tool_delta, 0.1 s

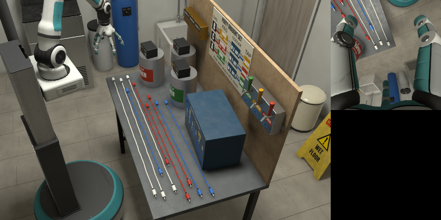R -344 1105 1767, 0 100 0, -53 0 85, 158, tips 0 -90 147, 85 -28 147, 53 73 147, -53 73 147, -85 -28 147. Base. Camera 1452, 0 68 74, 100 0 0

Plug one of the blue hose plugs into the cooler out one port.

R500499500
